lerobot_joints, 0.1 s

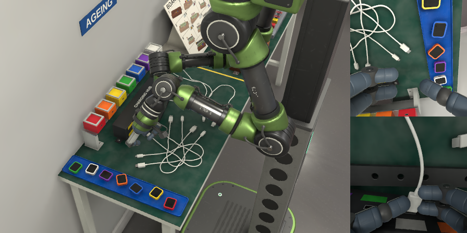R joints -35 1 89 -36 -99 -73, 424 -50 35, 5 6 -100, -29 96 5, 8, tips 0 -7 126, 12 19 128, -12 17 132. L joints 3 -32 138 -34 -82 -109, 310 286 175, 19 -6 -98, 29 96 0, 25, tips 0 22 130, 12 -21 131, -12 -21 131. Torso joints 777. Base. Camera -217 1101 1292, 31 -62 -72, -90 -44 0
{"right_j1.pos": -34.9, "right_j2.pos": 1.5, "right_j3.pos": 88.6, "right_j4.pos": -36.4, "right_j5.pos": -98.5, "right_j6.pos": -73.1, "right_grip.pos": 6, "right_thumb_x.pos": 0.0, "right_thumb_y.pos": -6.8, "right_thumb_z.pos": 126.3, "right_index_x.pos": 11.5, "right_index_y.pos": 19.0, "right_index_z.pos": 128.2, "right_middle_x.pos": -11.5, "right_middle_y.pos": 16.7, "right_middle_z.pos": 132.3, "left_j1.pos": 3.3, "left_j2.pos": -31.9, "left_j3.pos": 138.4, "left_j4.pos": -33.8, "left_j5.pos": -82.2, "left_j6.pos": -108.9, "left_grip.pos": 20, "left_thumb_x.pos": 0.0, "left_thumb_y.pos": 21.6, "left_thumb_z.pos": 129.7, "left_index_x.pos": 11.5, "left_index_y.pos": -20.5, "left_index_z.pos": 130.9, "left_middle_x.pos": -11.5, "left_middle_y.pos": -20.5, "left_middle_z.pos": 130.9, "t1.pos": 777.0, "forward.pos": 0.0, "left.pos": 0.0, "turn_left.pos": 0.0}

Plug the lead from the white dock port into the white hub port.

{"right_j1.pos": -33.3, "right_j2.pos": 3.6, "right_j3.pos": 86.6, "right_j4.pos": -35.8, "right_j5.pos": -96.8, "right_j6.pos": -76.1, "right_grip.pos": 0, "right_thumb_x.pos": 0.0, "right_thumb_y.pos": 7.7, "right_thumb_z.pos": 114.3, "right_index_x.pos": 11.5, "right_index_y.pos": 7.6, "right_index_z.pos": 123.5, "right_middle_x.pos": -11.5, "right_middle_y.pos": -5.6, "right_middle_z.pos": 120.2, "left_j1.pos": 3.1, "left_j2.pos": -31.2, "left_j3.pos": 138.0, "left_j4.pos": -33.8, "left_j5.pos": -82.6, "left_j6.pos": -109.0, "left_grip.pos": 20, "left_thumb_x.pos": 0.0, "left_thumb_y.pos": 21.8, "left_thumb_z.pos": 129.8, "left_index_x.pos": 11.5, "left_index_y.pos": -20.6, "left_index_z.pos": 131.1, "left_middle_x.pos": -11.5, "left_middle_y.pos": -20.6, "left_middle_z.pos": 131.1, "t1.pos": 776.8, "forward.pos": 0.0, "left.pos": 0.0, "turn_left.pos": 0.0}
